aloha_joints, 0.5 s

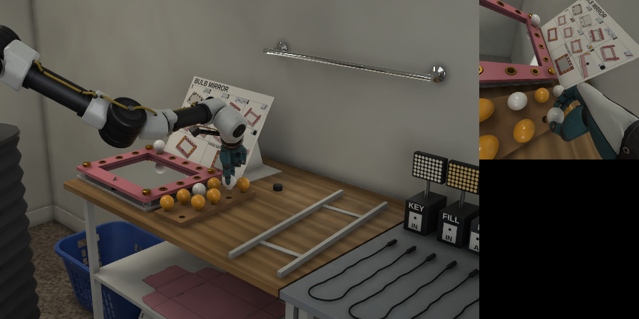R joints 19 54 59 76 -61 -47, 439 -612 82, -1 0 -100, 97 26 -1, 26, tips 15 25 124, 24 65 125, 4 68 126, -10 41 56, -22 42 51. Torso joints 398. Base. Camera -1273 -1165 779, 90 27 -34, 29 -96 -1
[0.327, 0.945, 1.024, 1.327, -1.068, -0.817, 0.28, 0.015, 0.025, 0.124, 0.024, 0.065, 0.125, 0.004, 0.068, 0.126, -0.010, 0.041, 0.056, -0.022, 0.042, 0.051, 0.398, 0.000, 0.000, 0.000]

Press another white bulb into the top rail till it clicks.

[0.423, 0.820, 1.234, 1.063, -1.182, -0.542, 0.12, 0.019, 0.063, 0.109, 0.021, 0.046, 0.118, 0.005, 0.046, 0.116, -0.010, 0.043, 0.056, -0.021, 0.041, 0.052, 0.398, 0.000, 0.000, 0.000]
